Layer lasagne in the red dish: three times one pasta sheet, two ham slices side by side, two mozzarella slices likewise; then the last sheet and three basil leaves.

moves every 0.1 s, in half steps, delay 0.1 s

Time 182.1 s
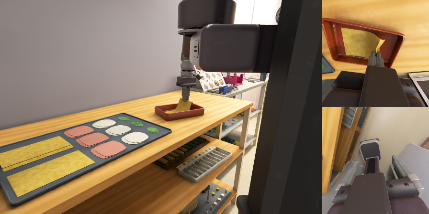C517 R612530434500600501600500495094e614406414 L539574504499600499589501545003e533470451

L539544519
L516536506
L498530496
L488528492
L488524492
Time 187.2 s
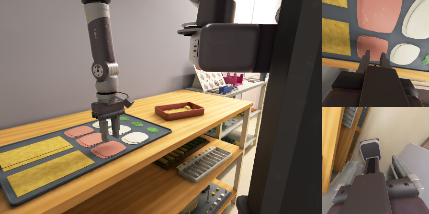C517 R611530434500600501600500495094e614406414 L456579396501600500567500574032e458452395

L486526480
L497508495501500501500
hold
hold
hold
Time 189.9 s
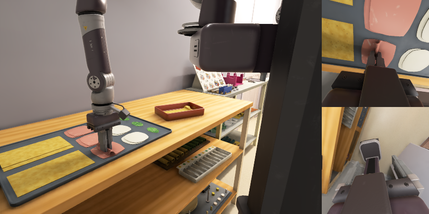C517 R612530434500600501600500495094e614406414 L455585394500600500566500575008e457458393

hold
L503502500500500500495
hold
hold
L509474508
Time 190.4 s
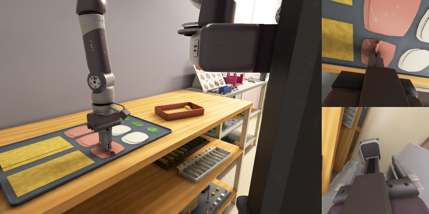C517 R612530434500600501600500495094e614406414 L455585395500600500566500575003e457458394

L514446518
L523428534
L536426550501502499500
L548440566501508499500
L553458576500512500500
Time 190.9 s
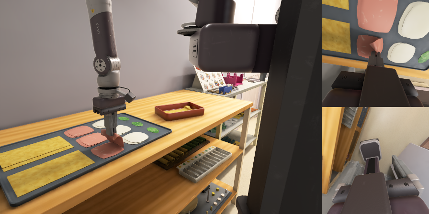C517 R612530434500600501600500495094e614406414 L461570404499600500567500574003e466441404

L555476583500512500500
L556486587501512499500
L558490586501512499500
Re499500501 L558490586501512499500e575496551
L558490586500512500500e575496545
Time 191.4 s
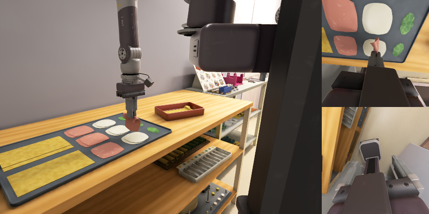C517 R611530434500600501600500495094e614406414 L476565427500600500575500566003e483438422

L558488586500512500500e572498545
Re499500499 L558488589500512500500e568500544
L559490587500512500500
L559490590501512499500
L558492589501512499500
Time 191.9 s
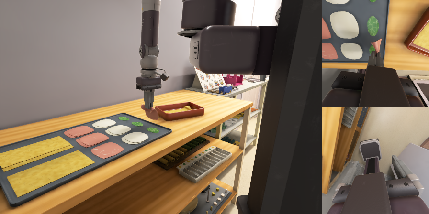C517 R612530434500600501600500495094e614406414 L493562453499600499582501557003e501439434

L559494587501512499500
L559494587503510500500
L559496587503508500500
L559498587501508499500
L559500587501508499500
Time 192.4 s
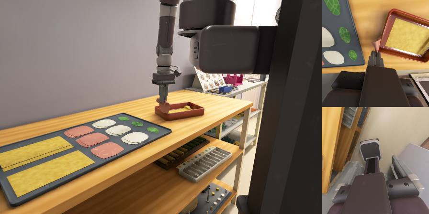C517 R612530434500600501600500495094e614406414 L509562477499600499587501550003e514444442

L556502584501508499500
L547502571
L536500553503504500500
L520498529
hold
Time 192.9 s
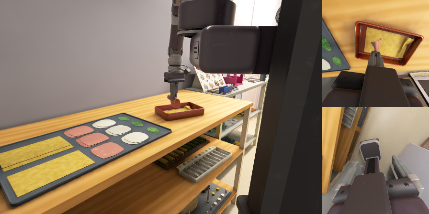C517 R612530434500600501600500495094e614406414 L520563494500600500589500546003e522453447

hold
hold
hold
hold
L494524495
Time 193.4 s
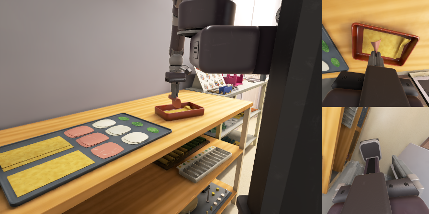C517 R612530434500600501600500495094e614406414 L520563494500600500589500546003e522453447

L485548490
L478552486
L476542484
L473536482
L471532482
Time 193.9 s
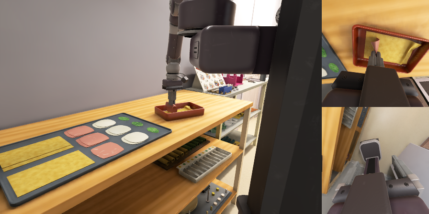C517 R612530434500600501600500495094e614406414 L515574491500600500589500546003e518462448

L475530486
L484528488
L498526496
L509522502500502500513
L507512501
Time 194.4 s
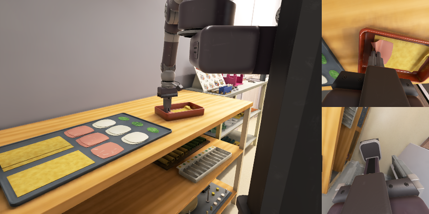C517 R612530434500600501600500495094e614406414 L510583489500600500589500546003e516470448

L501502499500500500526
L497500495
hold
hold
L498500496
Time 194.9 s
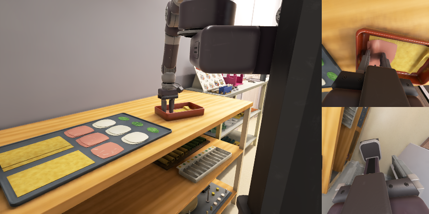C517 R612530434500600501600500495094e614406414 L510583489500600500589500546032e516470448

hold
hold
L500470497
L498438493
L489426477500498500500
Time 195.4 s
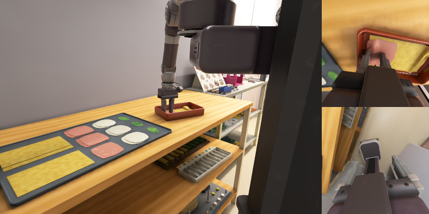C517 R612530434500600501600500495094e614406414 L510577489500600500589500546032e515464448

L476430455500494500500
L463458430500492500500
L451486414500490500500
L446500407499488501500
L445500406499488501500
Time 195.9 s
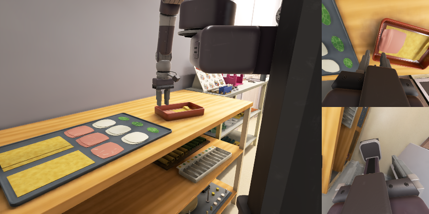C517 R612530434500600501600500495094e614406414 L501569473500600501586500551032e507448441

L446502404499490499500
L449502404499490499500
L447500405499488501500
L447500405499488501500
L447502405499490501500
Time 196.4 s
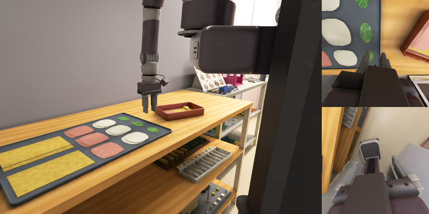C517 R612530434500600501600500495094e614406414 L484569446500600500579500561032e492444431

L447502405499490501500
L447502405500488500500
L446500407500488500500
L446500410500488500500
L446502410500488500500
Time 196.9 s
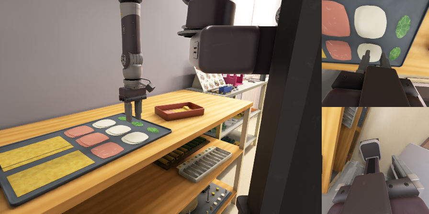C517 R611530434500600501600500495094e614406414 L471571423500600500573500568032e475444415

L445508408499488501500
L445516411499488501500
L447528415
L451540422
L459544440
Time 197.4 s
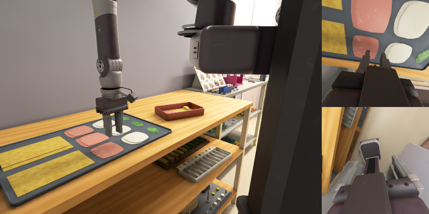C517 R612530434500600501600500495094e614406414 L458576399500600501567499574032e463451394

L472540459
L483522480
hold
hold
L501498499
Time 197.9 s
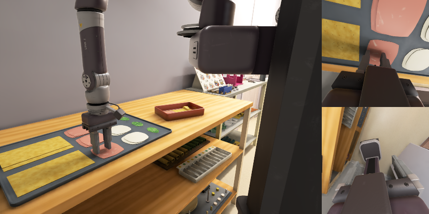C517 R612530434500600501600500495094e614406414 L452583392500600500567500574032e461457389

L501500499
L501508499
L501514499500502500500
hold
L501504499
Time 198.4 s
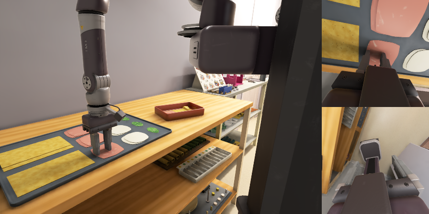C517 R612530434500600501600500495094e614406414 L452585392500600500568500574032e461459389

hold
hold
L500504500500500500490
L501502501500500500490
L501504501500500500490
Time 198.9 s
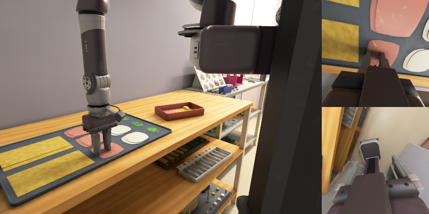C517 R612530434500600501600500495094e614406414 L452585392500600500568500574022e461459389

L501504501500500500490
L503504503500500500490
L504504501500500500496
hold
L503504500500500500495
